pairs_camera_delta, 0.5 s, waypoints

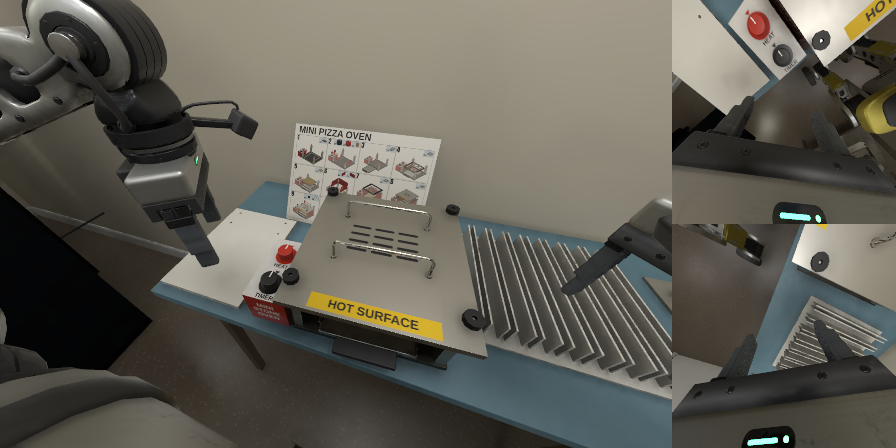R 287 98 221, 0 74 67, -34 -63 70, 80. L -177 13 314, 0 74 67, 34 63 -70, 80. Base. Head 20 42. Camera 1345, 0 -74 -67

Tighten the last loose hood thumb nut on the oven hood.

done
